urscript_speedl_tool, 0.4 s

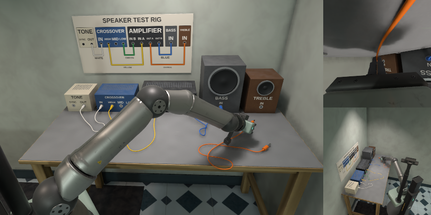R 390 595 860, 64 48 60, -69 0 73, 3. Base. Camera 1431, -1 49 87, 100 3 0

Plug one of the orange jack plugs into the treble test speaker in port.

speedl(in_tool([-0.086, 0.034, 0.156, -0.14, -0.27, -0.06]), a=5)
rq_move(254)
set_base([0.000, 0.000, 0.000])
